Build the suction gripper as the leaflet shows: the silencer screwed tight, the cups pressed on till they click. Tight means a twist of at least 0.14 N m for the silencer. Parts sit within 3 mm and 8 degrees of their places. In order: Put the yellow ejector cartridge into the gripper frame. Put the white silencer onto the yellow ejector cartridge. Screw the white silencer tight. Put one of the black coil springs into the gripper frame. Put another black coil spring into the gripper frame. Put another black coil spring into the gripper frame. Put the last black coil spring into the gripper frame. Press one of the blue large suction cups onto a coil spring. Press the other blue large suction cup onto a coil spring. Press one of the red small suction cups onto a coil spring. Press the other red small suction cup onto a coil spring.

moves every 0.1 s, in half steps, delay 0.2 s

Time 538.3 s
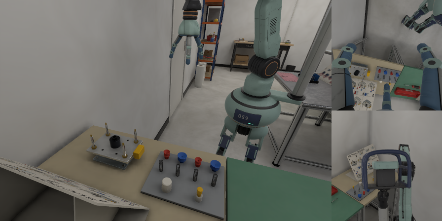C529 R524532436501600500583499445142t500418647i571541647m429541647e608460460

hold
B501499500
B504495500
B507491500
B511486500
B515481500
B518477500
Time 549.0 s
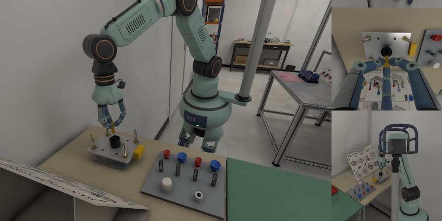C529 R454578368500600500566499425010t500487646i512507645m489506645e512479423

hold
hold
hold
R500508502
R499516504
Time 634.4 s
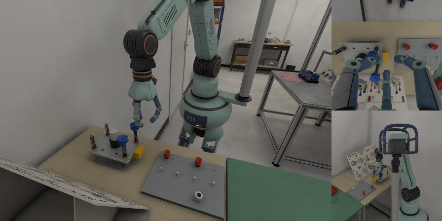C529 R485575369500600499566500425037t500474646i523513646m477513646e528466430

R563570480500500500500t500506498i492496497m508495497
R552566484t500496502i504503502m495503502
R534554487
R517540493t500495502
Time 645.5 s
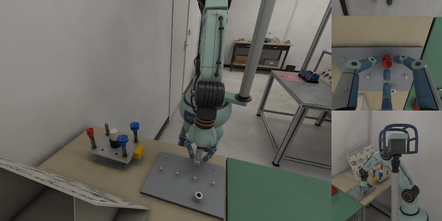C529 R532605353500600500566500425034t500475646i522512646m478513646e541476410

Rt500504500i496498500m504498500
Rt500497502i503502502m498501502
Rt500509496i488494494m511494494
Rt500521487i473485481m526485481
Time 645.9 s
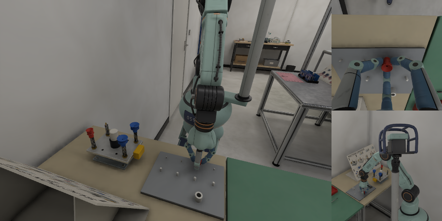C529 R532607353500600500566500425020t500482645i516509645m485509645e540477409

R500500500t500531480i464479470m535480470
Rt500529482i466480472m533481473
R500496500t500528483i467481473
R500488498m530482475
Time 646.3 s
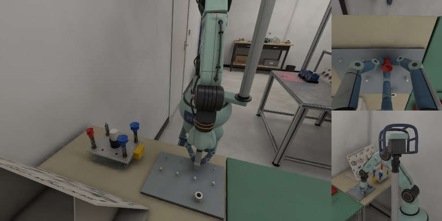C529 R532608353500600500566500425016t500484644i515508644m487508644e540477409

R498476500
R494456503
R487440507
R468424512
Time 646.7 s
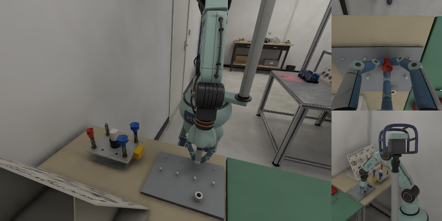C529 R531605353500600499566500425015t500484644i515508644m488508644e541475410

R446418518
R429426524
R420442529
R410452531
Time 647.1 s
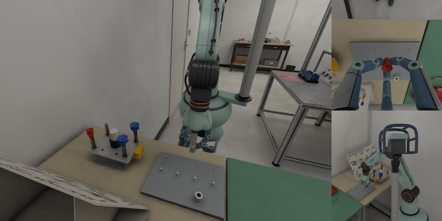C529 R524589356500600499566499425016t500484645i515508645m487508644e540468421

R408460532i465482471m532481473
R404468532
R402474533
R400480533
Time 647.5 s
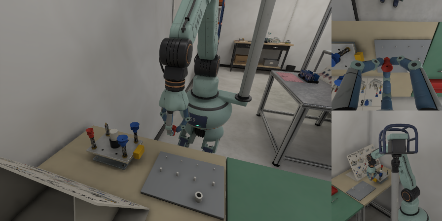C529 R505577362500600499566499425016t500484645i516508645m487508644e536465428

R402486533
R400490533
R397492534
R400496533
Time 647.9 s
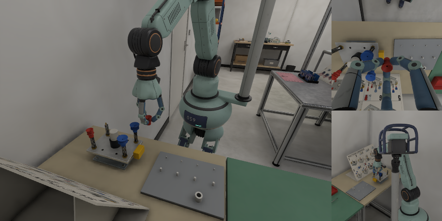C529 R484573370501600499566499425016t500484645i515508645m487507644e529466431

R398502534
R398508534
R402512533
R420516527
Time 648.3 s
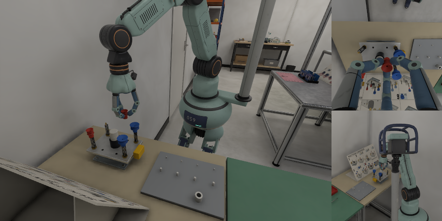C529 R461572377501600499566499425017t500484645i515508645m487507644e519470430

R439522520
R465526511
R490526502
R500520500
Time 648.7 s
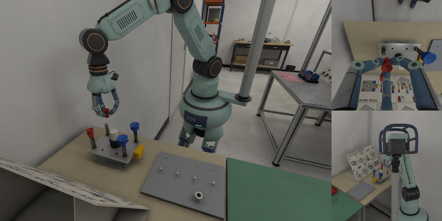C529 R443576383501600499566499425017t500484645i515508645m487507644e508477430

R502510500
hold
hold
hold
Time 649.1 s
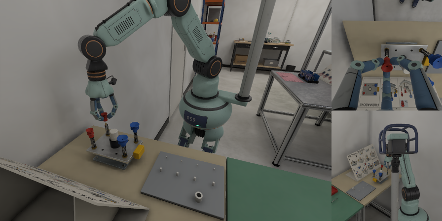C529 R441580384500600499566499425017t500483645i515508645m487507644e506479429

R500508500498500500500
R500516500
R500516500498500500500
R500512500
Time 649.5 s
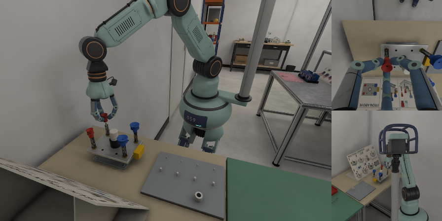C529 R442581384500600498566499425017t500484645i515508645m487507644e506479429

R500508500
hold
hold
R500512500
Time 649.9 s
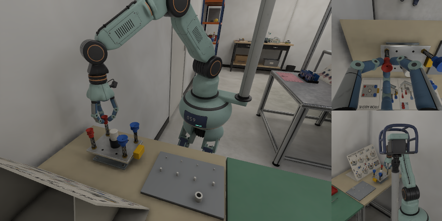C529 R441583384500600498566498425017t500483645i515508645m487507644e506479429

R500520502
R500524502
R500524500
R500520500
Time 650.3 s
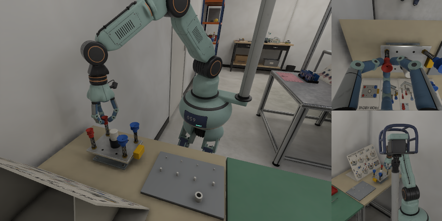C529 R441584384499600497566498425016t500484645i515508645m487507644e506480428

R500516500
R500506500
R500498500
R500496500
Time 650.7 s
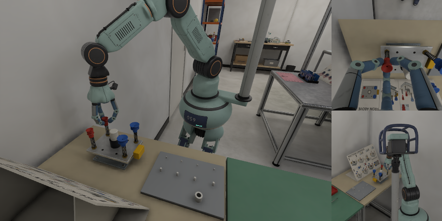C529 R441585384499600497566498425016t500484645i515508645m486507644e505480428

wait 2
R500500500t500515492i481489488m519490488
Rt500501500i499500500m501500500
Rt500498500i501501500m498501500
R500502500t500496500i503502500m497502500
Rm497501500
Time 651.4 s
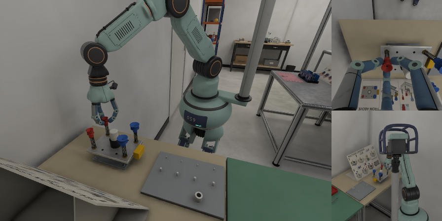C529 R441584384500600498566498425020t500482646i517509646m485508645e505480428

R500500500t500500499i499500500m501500500
R500486500t500492501i507504501m492505501
R500472500t500491501i507505501m491505501
R500456502t500491501i507505501m491505501
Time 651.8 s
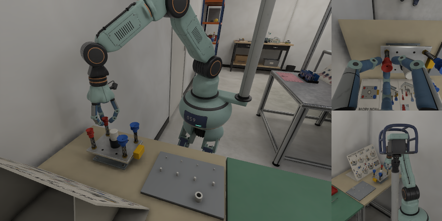C529 R441584384500600498566498425024t500479645i518510645m483509645e505480428

R502444502502502500500t500495501i505503501m494504501
R509430506t500491500i508505500m492505500
R519428513502500500500m493504500
R533434524t500494500
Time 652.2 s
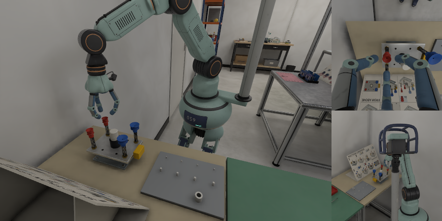C529 R442574384500600498566499425045t500469646i526515647m473515646e508477430

R545444532502500500500
R547462532
R542478527
R528488519
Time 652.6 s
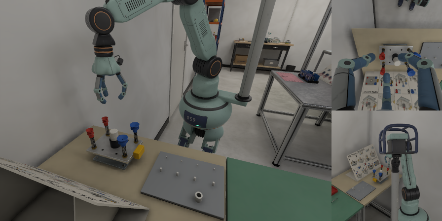C529 R449560390499600499566500425059t500462646i532519646m468519646e517469436

R519492513
R509496506
R505498503
R502500502
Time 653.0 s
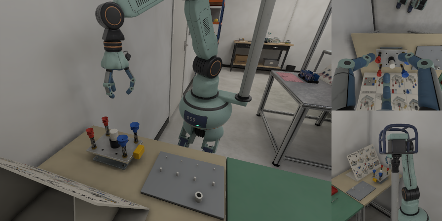C529 R455557394499600499566500425059t500462646i532519646m467519646e523464440

hold
hold
hold
hold
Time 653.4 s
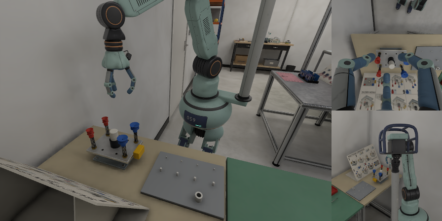C529 R456557394500600499566500425059t500462646i532519646m467519646e524464441

hold
hold
hold
hold
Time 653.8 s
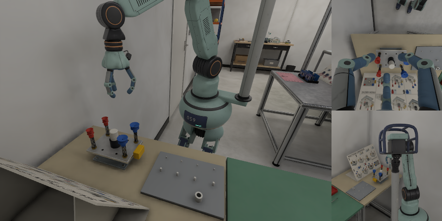C529 R456557394500600499566500425059t500462646i532519646m467519646e524464441

done
